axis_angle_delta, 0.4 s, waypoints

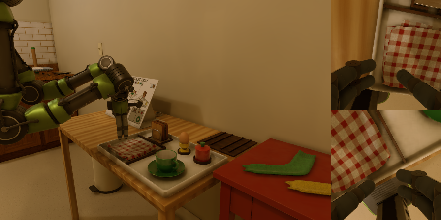R 390 -248 883, 0 0 -100, -44 -90 0, 28, tips 0 -23 145, 12 22 146, -12 22 146. L 481 -98 903, 1 -1 -100, 7 -100 1, 27, tips 0 23 146, 12 -21 146, -12 -21 146. Base. Camera -29 -968 1201, 64 72 -27, 74 -67 -2

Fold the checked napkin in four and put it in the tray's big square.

right position: -2.6 -3.1 3.9; rotation: -0.01 0.02 -1.00 14.8; gripper: 2.8; thumb: 0.0 0.0 0.0; index: 0.0 0.0 0.0; middle: 0.0 0.1 0.0
left position: -3.3 9.8 2.6; rotation: 0.20 0.16 0.97 2.1; thumb: 0.0 0.1 0.0; index: 0.0 0.0 0.0; middle: 0.0 0.0 0.0
base: 0.0 0.0 0.0
